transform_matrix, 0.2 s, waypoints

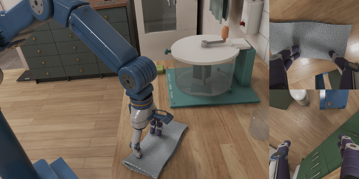R 521 -384 203, 0 0 -100, -1 100 0, 126, tips 0 -75 146, 12 74 147, -12 74 147. L 656 351 24, 0 1 -100, 27 -96 -1, 80, tips 0 49 146, 12 -48 146, -12 -47 147. Camera 1020 58 527, -66 50 -55, 66 74 -13
right matrix: -1.000 -0.013 0.005 0.521 -0.013 1.000 0.001 -0.384 -0.005 0.001 -1.000 0.203; gripper: 0.126; thumb: 0.000 -0.075 0.146; index: 0.012 0.074 0.147; middle: -0.012 0.074 0.147
left matrix: 0.964 0.267 -0.005 0.656 0.267 -0.964 0.010 0.351 -0.002 -0.011 -1.000 0.024; gripper: 0.080; thumb: 0.000 0.049 0.146; index: 0.012 -0.048 0.146; middle: -0.012 -0.047 0.147

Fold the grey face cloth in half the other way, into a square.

right matrix: -1.000 -0.013 0.005 0.522 -0.013 1.000 0.001 -0.384 -0.005 0.000 -1.000 0.203
left matrix: 0.999 0.045 -0.004 0.645 0.045 -0.999 0.009 0.352 -0.003 -0.009 -1.000 0.024; middle: -0.012 -0.048 0.147
